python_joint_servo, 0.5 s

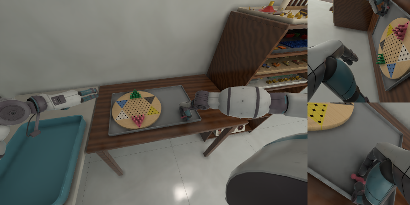R joints 38 79 -45 117 42 -53 59, 532 -453 9, -19 3 -98, 97 -18 -19, 8, tips 24 38 133, 26 78 135, 8 55 93. L joints 63 52 -42 114 80 -40 -67, 730 113 266, 72 -24 -66, 12 97 -22, 119, tips 21 14 152, 30 -130 154, 6 -130 154. Torso joints 481. Base. Camera 187 -35 685, 62 -30 -72, -44 -90 0
right.servo_j([0.657, 1.384, -0.791, 2.034, 0.729, -0.925, 1.027])
right.gripper.move(0.008)
right.move_thumb(0.024, 0.038, 0.133)
right.move_index(0.026, 0.078, 0.135)
right.move_middle(0.008, 0.055, 0.093)
left.servo_j([1.096, 0.899, -0.740, 1.998, 1.393, -0.692, -1.172])
left.gripper.move(0.119)
left.move_thumb(0.021, 0.014, 0.152)
left.move_index(0.030, -0.130, 0.154)
left.move_middle(0.006, -0.130, 0.154)
torso.move(0.481)
base.move(0.000, 0.000, 0.000)

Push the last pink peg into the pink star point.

right.servo_j([0.656, 1.384, -0.792, 2.033, 0.731, -0.924, 1.026])
right.gripper.move(0.000)
right.move_thumb(0.024, 0.044, 0.133)
right.move_index(0.027, 0.071, 0.136)
left.move_thumb(0.021, 0.013, 0.152)
